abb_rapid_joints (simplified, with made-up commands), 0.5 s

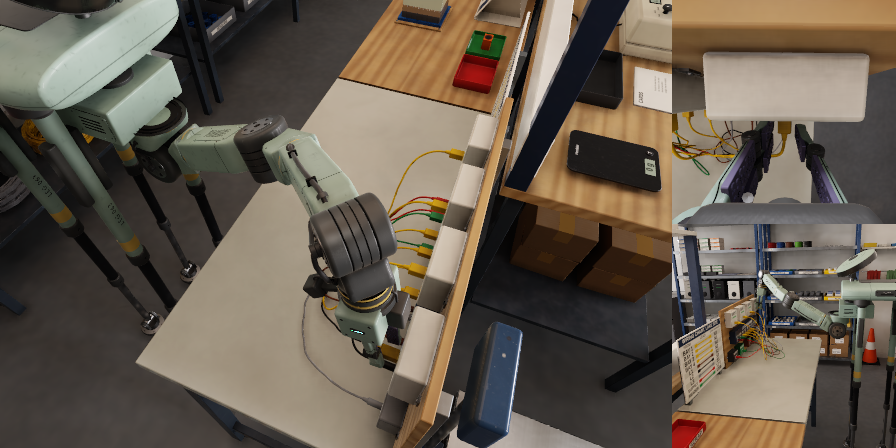R joints 5 117 83 40 -94 -106 -46, 829 -283 1092, 21 0 -98, 1 -100 0, 28. Torso joints 591. Base. Camera 856 -513 1664, -23 56 -79, 92 38 0
MoveAbsJ [4.6,117.0,83.4,40.2,-94.2,-106.4,-46.5], v10, fine, tool0;
g_MoveTo 27.9;
Set_torso [590.7];
Set_base [0.0,0.0,0.0];

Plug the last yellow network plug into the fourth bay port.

MoveAbsJ [1.3,119.8,82.2,47.1,-98.1,-107.9,-51.3], v80, fine, tool0;
g_MoveTo 28.1;
Set_base [0.2,-0.1,0.0];
